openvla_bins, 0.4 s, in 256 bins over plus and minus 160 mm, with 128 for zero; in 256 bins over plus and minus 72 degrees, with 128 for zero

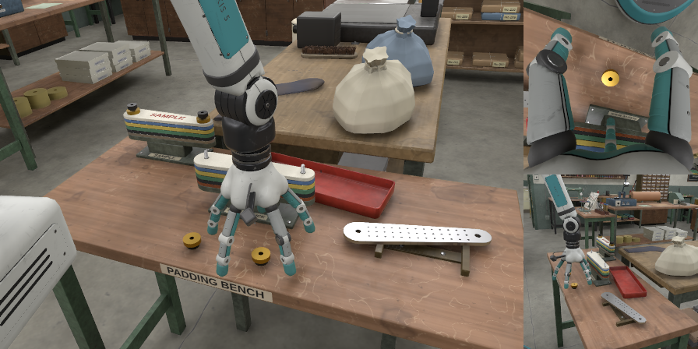R -5 107 729, 7 85 52, -54 -41 73, 158, tips 0 -89 147, 86 -28 147, 52 72 147, -52 72 147, -86 -28 147. Base. Camera 1333, -6 -85 -53

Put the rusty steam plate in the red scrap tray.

128 117 126 128 134 132 236 128 139 128 121 130 128 124 123 128 132 123 128 135 130 128 128 128 128
